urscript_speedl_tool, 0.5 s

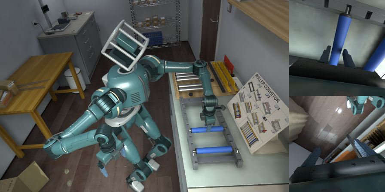R -228 770 515, 0 100 0, 60 0 80, 110. L 276 904 810, 1 100 0, -2 0 -100, 39. Base. Camera 972, -7 61 79, 99 12 0

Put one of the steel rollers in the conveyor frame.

speedl(in_tool([0.000, 0.000, 0.000, 0.00, 0.00, 0.00]), a=5) # right
rq_move(0) # right
speedl(in_tool([-0.006, -0.184, -0.091, 0.00, 0.00, 0.00]), a=5) # left
rq_move(165) # left
set_base([0.000, 0.000, 0.000])
